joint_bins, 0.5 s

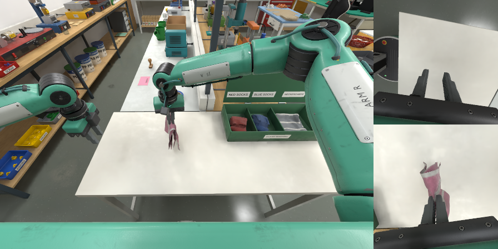R joints 105 6 -111 90 -74 71 -110, 551 69 176, 0 0 -100, -15 99 0, 3. L joints 87 72 -86 126 90 -91 -36, 452 338 197, 1 0 -100, 100 0 1, 29. Torso joints 692. Base. Head 0 49. Camera 134 2 631, 66 0 -75, 0 -100 0

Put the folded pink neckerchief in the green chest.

135 135 128 137 131 129 157 0 128 128 128 128 128 128 128 68 128 128 128 128 128 128
